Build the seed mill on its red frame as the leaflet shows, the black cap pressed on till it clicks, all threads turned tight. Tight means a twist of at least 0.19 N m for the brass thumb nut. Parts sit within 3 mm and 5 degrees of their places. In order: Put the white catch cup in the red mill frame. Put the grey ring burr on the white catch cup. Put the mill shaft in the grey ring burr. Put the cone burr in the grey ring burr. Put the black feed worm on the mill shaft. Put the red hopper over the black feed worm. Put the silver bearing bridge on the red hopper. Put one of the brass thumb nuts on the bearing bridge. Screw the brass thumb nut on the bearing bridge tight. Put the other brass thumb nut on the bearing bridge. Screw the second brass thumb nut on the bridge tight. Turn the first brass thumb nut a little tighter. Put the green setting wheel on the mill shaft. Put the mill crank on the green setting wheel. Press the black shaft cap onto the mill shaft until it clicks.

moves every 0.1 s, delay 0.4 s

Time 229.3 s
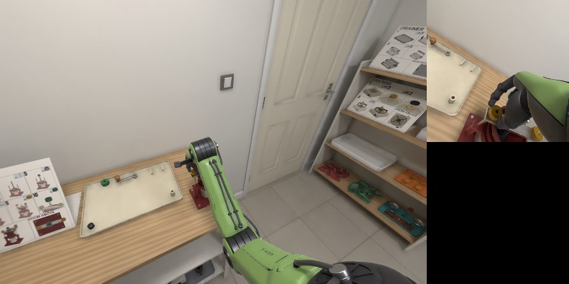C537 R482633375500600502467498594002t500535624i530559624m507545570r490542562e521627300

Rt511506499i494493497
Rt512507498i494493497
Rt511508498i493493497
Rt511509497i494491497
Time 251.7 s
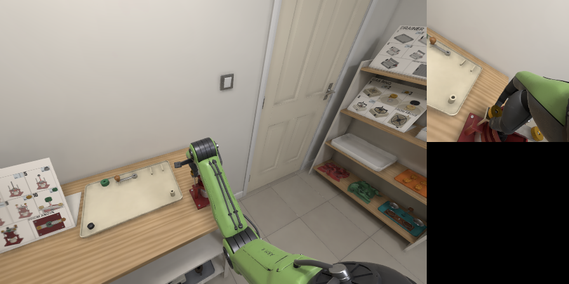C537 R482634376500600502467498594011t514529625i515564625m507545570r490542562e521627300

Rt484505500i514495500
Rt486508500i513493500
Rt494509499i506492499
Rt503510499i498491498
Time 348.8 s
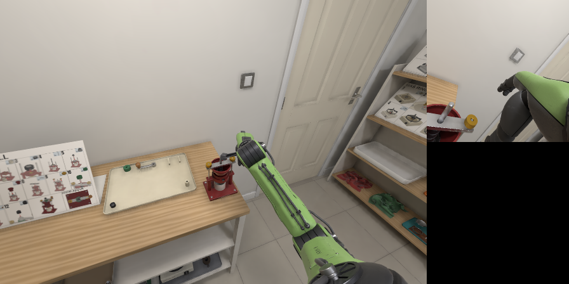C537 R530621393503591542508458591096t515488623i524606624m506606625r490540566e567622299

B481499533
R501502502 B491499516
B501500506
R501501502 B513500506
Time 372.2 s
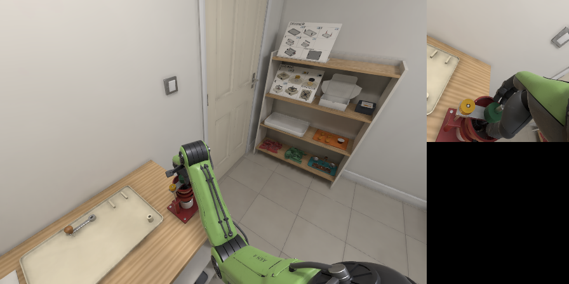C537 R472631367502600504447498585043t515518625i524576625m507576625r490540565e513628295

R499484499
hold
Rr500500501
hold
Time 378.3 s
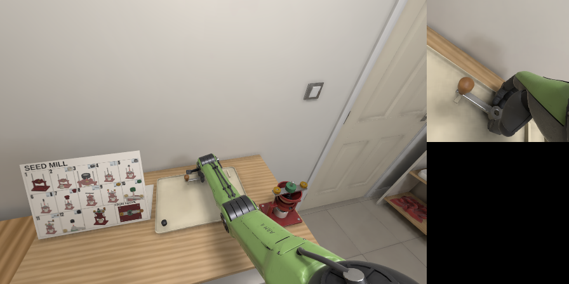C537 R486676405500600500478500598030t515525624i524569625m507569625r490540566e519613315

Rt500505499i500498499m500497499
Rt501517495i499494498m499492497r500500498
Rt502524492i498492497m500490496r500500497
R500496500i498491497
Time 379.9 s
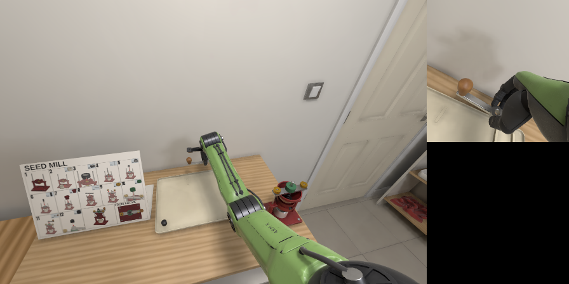C537 R492646407497600500491500600017t516531624i524562625m506564625r490541557e524614315

R513464488499507502500
R512469488500506501500
R510474488500506501500
R507481491
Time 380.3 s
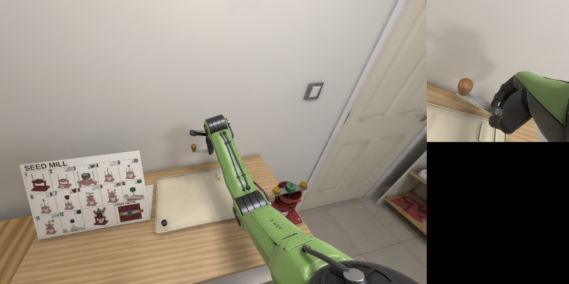C537 R499627403494600501504500600017t516531624i524561625m506564625r490542556e528612318

R503491496500502500500
Rt501525490i498488496m500486494r500501500
R500501500499500500500t500520493i498491497m500488495
hold
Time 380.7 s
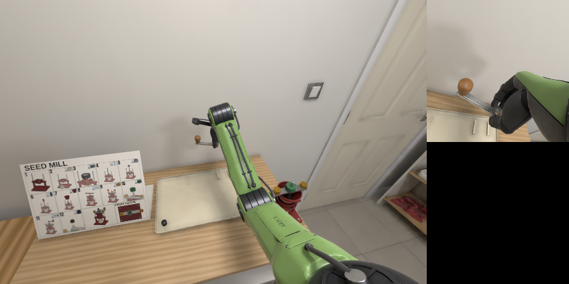C537 R504614398492600502514500599017t516531624i524561625m506564625r490542556e531610320

hold
B498500495
B494500481
B488500463
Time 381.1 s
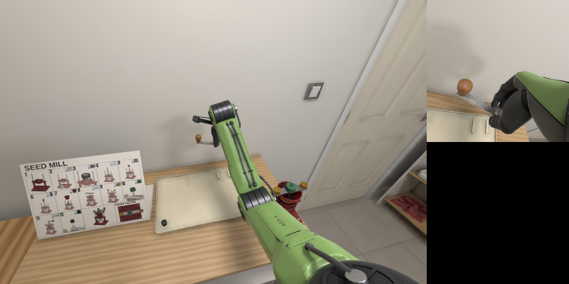C537 R505613398492600501515500599017t515531624i524562625m506564625r490543556e531609320

B483501449
R503498498 B481501445
B483501451
B488500467
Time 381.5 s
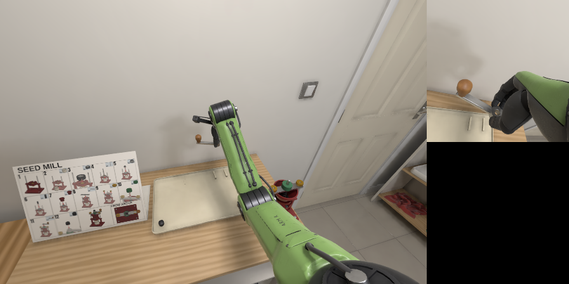C537 R505613398493600501515500599017t515531624i524562625m506564625r490543556e531609320

R496501501500500500500 B494500484
R496501502 B490500489
B476500479
B461501464
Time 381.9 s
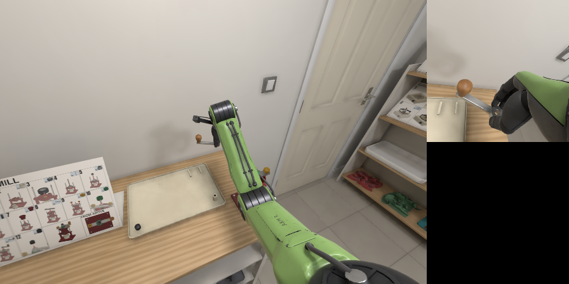C537 R505613398492600501515500599017t515531624i524562625m506564625r490543556e529609322

B454502456
R505495493 B456502458
B466501470
B483500485
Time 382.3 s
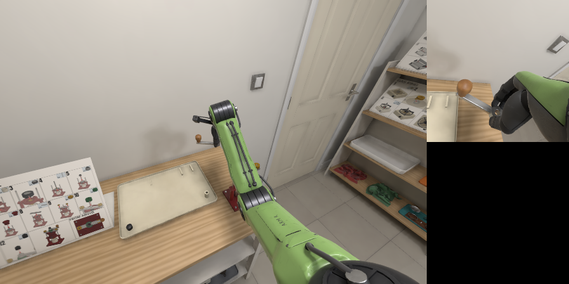C538 R505614397493600500515501599017t515531624i524562625m506564625r490543556e531609320

R493504506
hold
hold
hold
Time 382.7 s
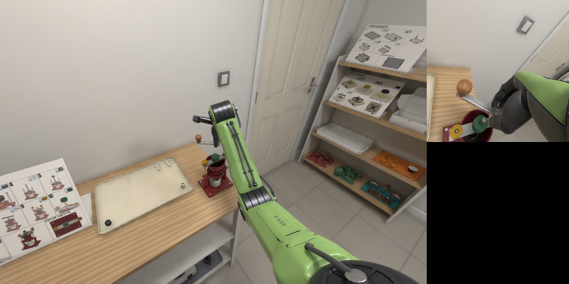C537 R504612398492600502515500599017t515531624i524562625m506564625r490543556e529610323

hold
hold
hold
hold
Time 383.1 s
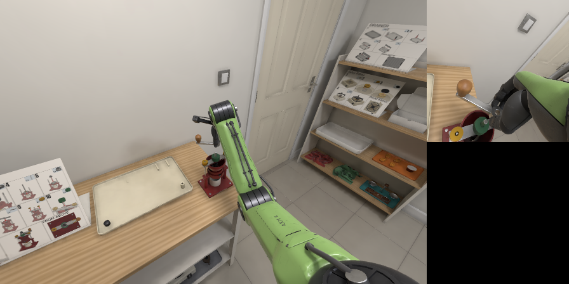C537 R505614398492600501515500599017t515531624i524562625m506564625r490543556e532609320

hold
R499507499502500501500
R496515499503500502500
R496518500
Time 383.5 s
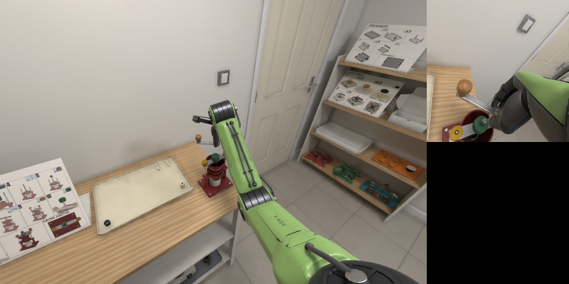C537 R505613398492600501515500599017t515531624i524562625m506564625r490543556e532609320

R498515500
R500509500
hold
hold
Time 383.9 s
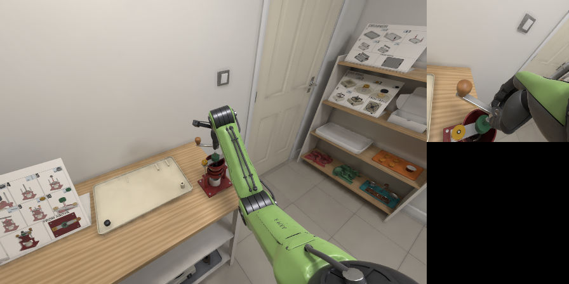C537 R504617398491600503515498599017t515531624i524562625m506564625r490543556e532612318

hold
R499500499
R498501499500499500500
R498502499
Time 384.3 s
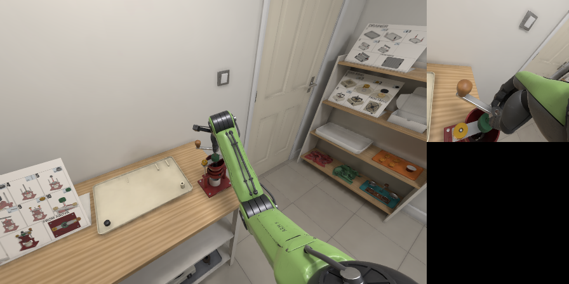C537 R504621398491600504515498599017t515531624i524562625m506564625r490543556e533614317

R499502499
R499503500
R500503500
R500504500
R500504500
R499505500
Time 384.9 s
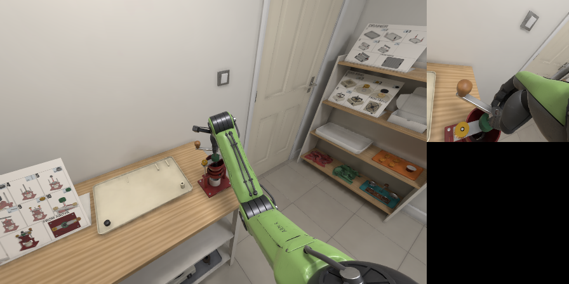C537 R503622398491600503514498599017t515531624i524562625m506564625r490543556e533614316

R499505499
R500504499
hold
hold
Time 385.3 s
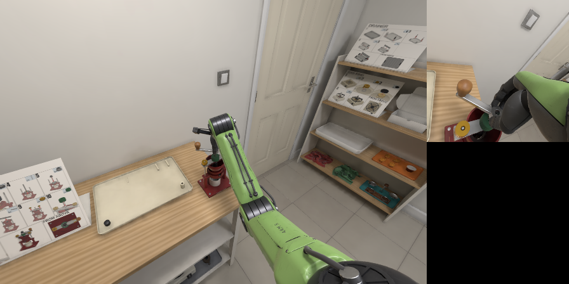C537 R503623398491600503514498599017t515531624i524562625m506564625r490543556e533615316

hold
R499504500
R499508501
R500509500499500500500
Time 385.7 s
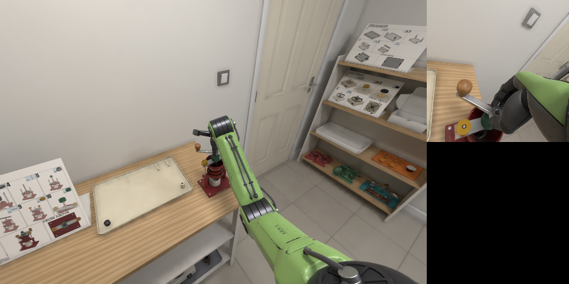C537 R503625398491600503514498599017t515531624i524562625m506564625r490543556e533616315

R500506500
R499504500
hold
hold
R500499500
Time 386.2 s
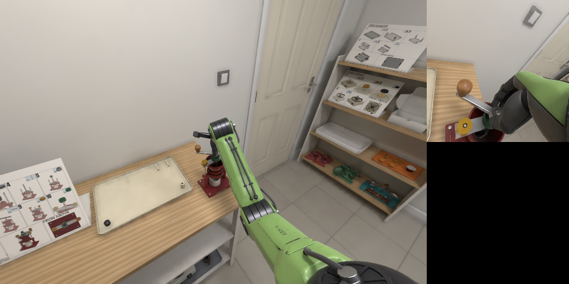C537 R503628398491600503514498599017t515531624i524562625m506564625r490543556e533616314

Rt501516496i499493498m500491497
Rt500505499i500497499m500497499
Rt500499500i500501500m500501500
Rt500498500i500503500m500502500
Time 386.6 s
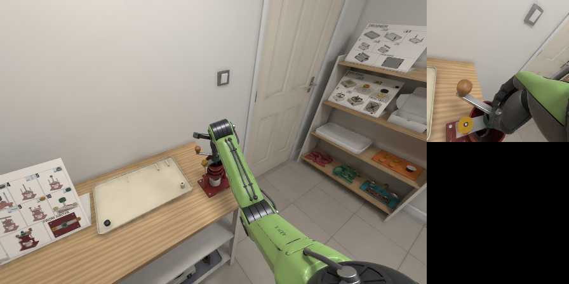C537 R503629398491600503514499599017t515531624i524562625m506564625r490543556e533617314

Rt500498500i499504500m500503500
Rt500497500i500504500m500504500
Rt500489500i500512500m500512500r500498504
Rt500481500i500519500m500519500r500497506
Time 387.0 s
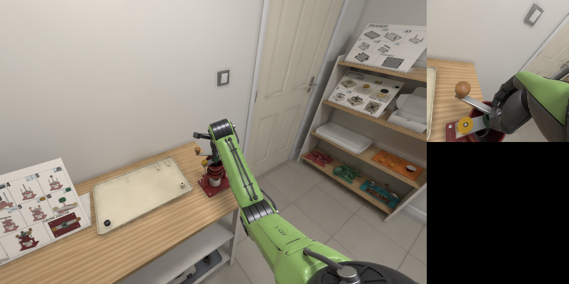C537 R503629398491600503514499599021t515528625i524563625m506565625r490543556e533617314

Ri500517500m500515500r500498507
Rr500499506
Rr500500504
Rr500500503
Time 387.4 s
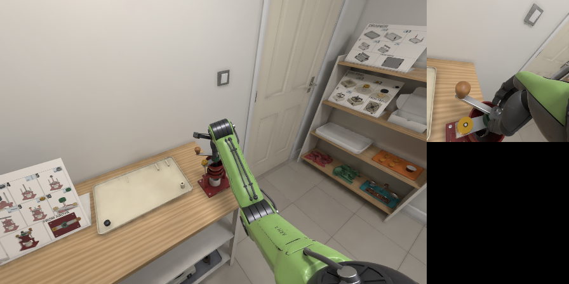C537 R503628398491600503514499599036t515522625i524571625m506573625r490542558e533617314

hold
hold
R499499500
R496492501501499501500
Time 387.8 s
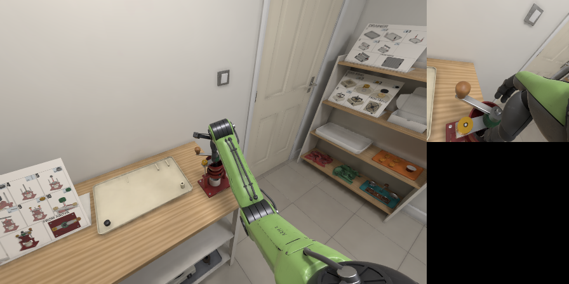C537 R503628398491600503514499599062t515508625i524585625m506585625r490541565e533617314

R490485502502498502500
R479487505505495503500
R470494507507493504500
R468498507507493505500
R471498507506494505500
R478499507505496504500
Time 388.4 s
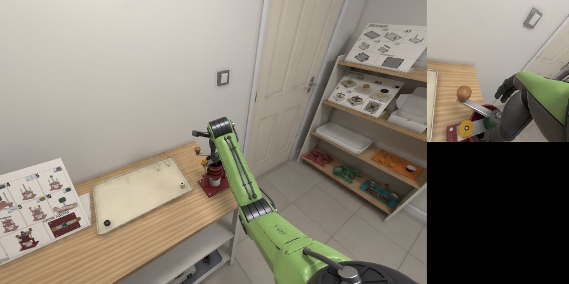C537 R501625398489599504513497599062t515508625i524585625m506585625r490541566e532616315

R485500508503497502500
R492500511502499501500
R497500514
R500500518
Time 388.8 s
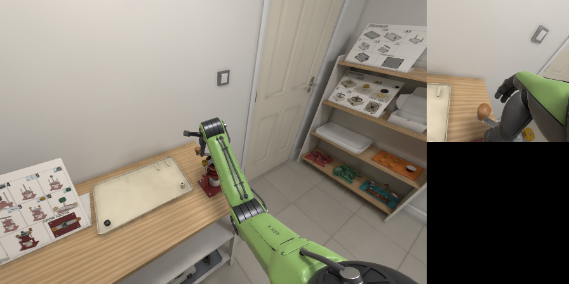C537 R489623402483598512504488599063t515508625i524585625m506585625r490541566e526616314

R503500521500502500500
R507500524500503500500
R511500525500503500500
R516499524501504500500
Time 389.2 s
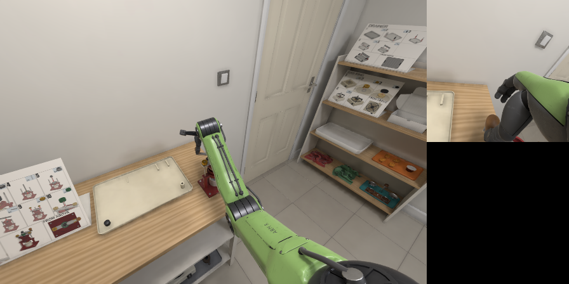C537 R484623407480597515501485599063t515508625i524585625m506585625r490541566e523613316

R519500521501505500500
R522500518500505500500
R524499515500506500500
R526499511500506500500
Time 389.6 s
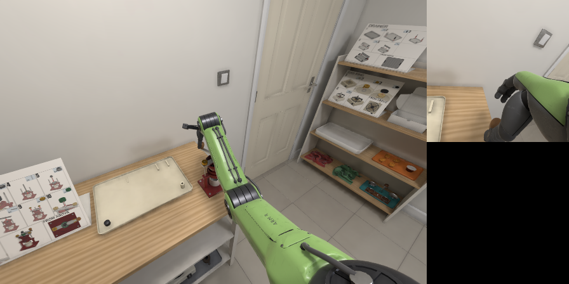C537 R487624417481597515505486599063t515508625i524585625m506585625r490541566e522606321

R528500508501506500500
R529500504501507500500
R529500500500507500500
R528500496500507500500
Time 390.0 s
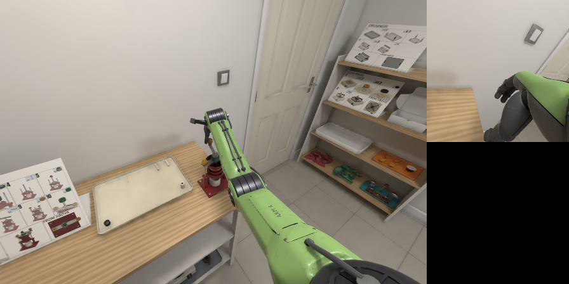C537 R496624425482597516512486598063t515508625i524585625m506585625r490541566e525600326

R527500493500507500500
R524500491500506500500
R519500491500505500500
R514500492500504500500
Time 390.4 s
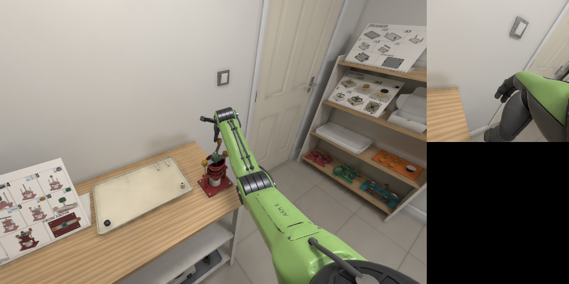C537 R508623427483597519522485596063t515508625i524585625m506585625r490541566e531601326

R509499494499503500500
hold
R501500499
hold
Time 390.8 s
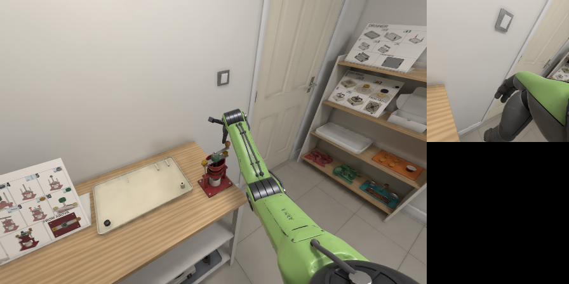C537 R518624424485597520531485594063t515508625i524585625m506585625r490541566e538605324

hold
R498493502500499500500
R495486504
R492482505500498500500
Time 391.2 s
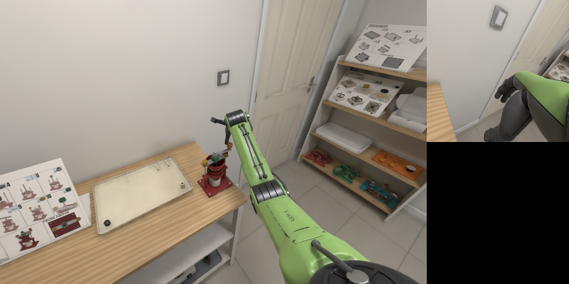C537 R520623422486597520534486593063t515508625i524585625m506585625r490541566e540606323

R491481506500497500500
R491480506500497500500
R491481506500497500500
R495489503
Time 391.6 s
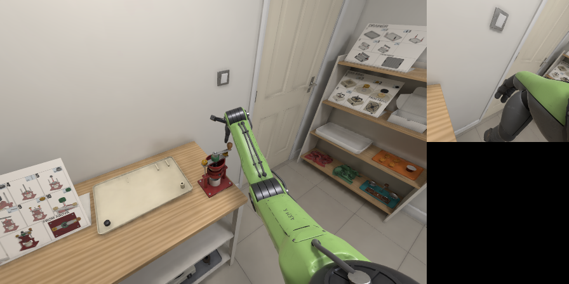C537 R519621423486597520533486593063t515508625i524585625m506585625r490541566e539604324

R498496501
hold
hold
B500500501
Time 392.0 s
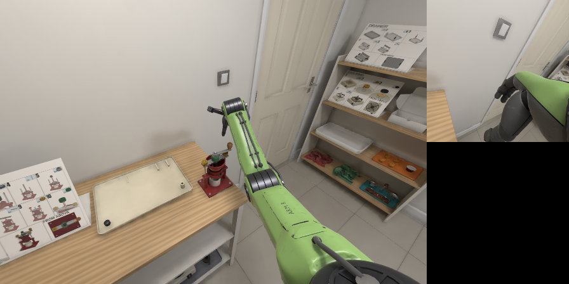C537 R516613426485597519529486595063t515508625i524585625m506585625r490541566e535598328

B500500509
B500500524
B500500541
R497500500 B500500554
B500500563
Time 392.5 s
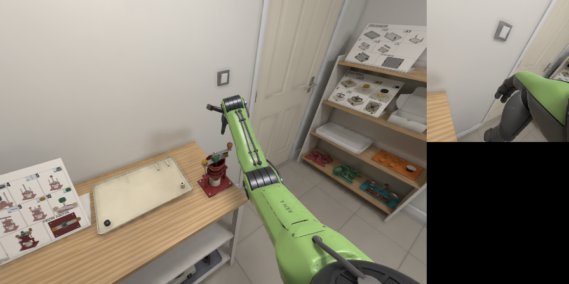C537 R515612426485597519529486595063t515508625i524585625m506585625r490541566e535598328

B500500568
R500499499 B500500568
B500500563
B500500554
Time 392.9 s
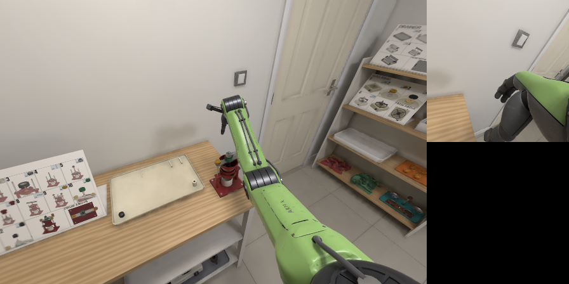C537 R515612426485597519528486595063t515508625i524585625m506585625r490541566e534598328

B501500541
R501500500 B501500525
R502500500
R503500500
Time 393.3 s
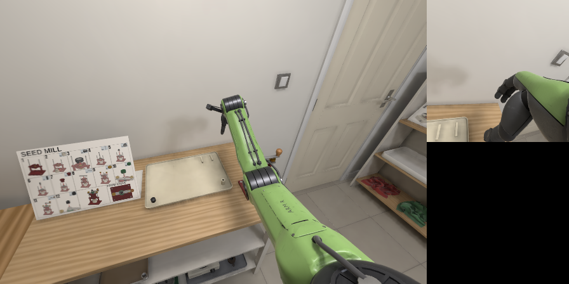C537 R515611426485597519528486595063t515508625i524585625m506585625r490541566e535598328

hold
hold
R498500500
hold
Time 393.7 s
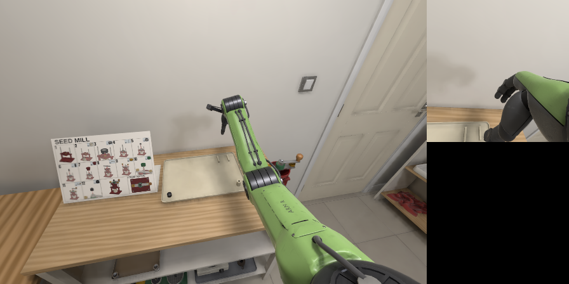C537 R515612426485597519528486595063t515508625i524585625m506585625r490541566e535598328

hold
hold
R487511495499495498500t500506500i500494500m500494500
R472522490497490496500t500512500i500488500m500488500
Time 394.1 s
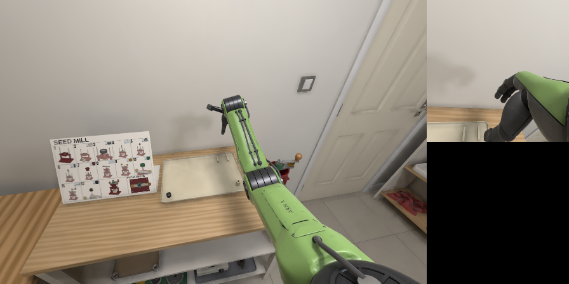C537 R515612426485597519529486595063t515508625i524585625m506585625r490541566e535598328

R463529485497487495500i500488500m500488500
R460531483497486495500t500511500i500488500m500488500
R460532481497485495500t500509500i500495500m500495500
R460530480497485495500t500503500i500495500m500495500
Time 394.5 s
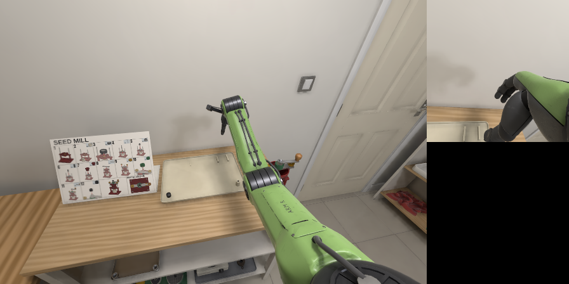C537 R513613425485597518526486596061t515509625i524584625m506584625r490541566e534599327

R460531478497485496500t500504500
R460530476497485496500t500503499m500497499
R460529474497485496500t501510498i499495499m500495498r500500498
R461528473498485497500t500501500i499500500m501500500r500499500
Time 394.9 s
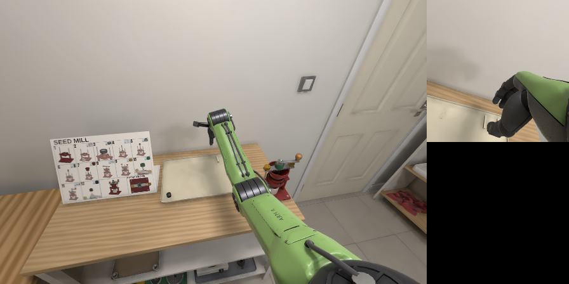C537 R498626418490599511505489599033t515522625i524570625m506570625r490541566e527605323

R462527472498486498500i500501500m500501501
R462526471498485498500r500500501
R462525469498485498500
R463524468499485498500
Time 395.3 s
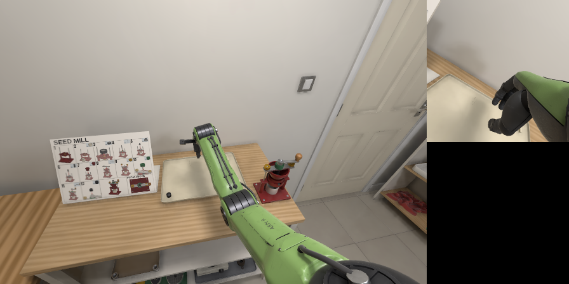C537 R481639408495600505482494598024t515528624i524567625m506566625r490541566e519611317

R466522470499486498500
R470521472499488499500
R475521476499491500500
R481521480499493500500
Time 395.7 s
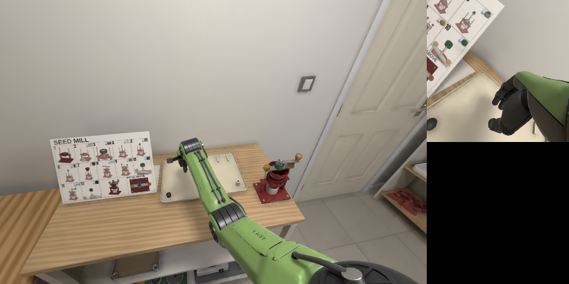C537 R465651395498600501460498592026t515527624i524567625m506567625r490540566e511616309

R487519486500495500500
R492518491500497500500
R496511496
R498503499
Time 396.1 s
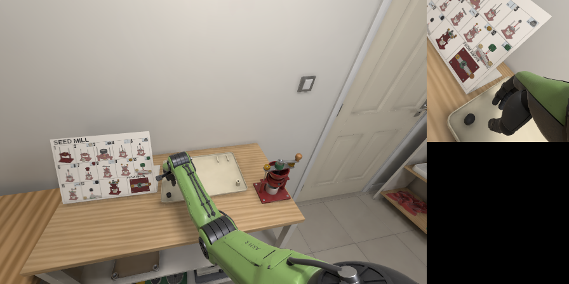C537 R453660383500600500445500583026t515526625i524567625m506567625r490540566e505619302

hold
hold
R500507500
R500514500
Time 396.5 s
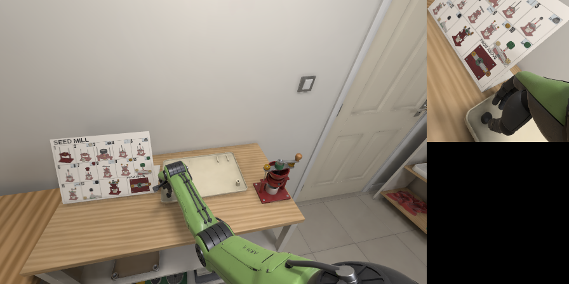C537 R449667379500600500440500580026t515526625i524567625m506567625r490540566e503621299

R500516500
R500514500
R500512500
R500509500
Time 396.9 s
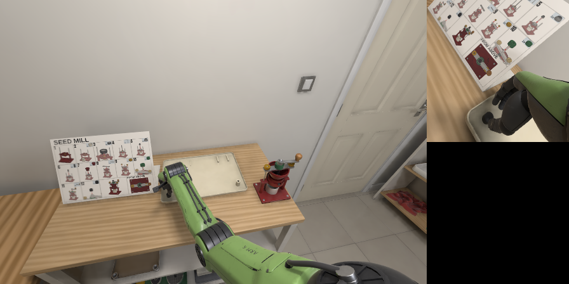C537 R448670379500600500440500580026t515526625i524567625m506567625r490540566e503621299

hold
hold
R500500499
hold
